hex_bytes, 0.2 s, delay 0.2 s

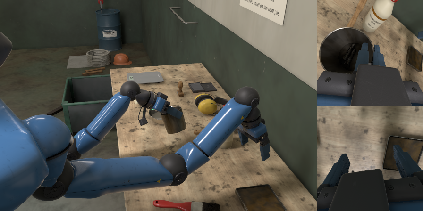R 334 665 927, 27 95 15, 47 0 -88, 94. L 73 638 1121, 81 56 18, 41 -33 -85, 12. Camera 812, 0 47 88, 100 0 0

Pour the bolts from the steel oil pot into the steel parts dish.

8007FF80080080080000096A6718BC7E88BF65BFD2
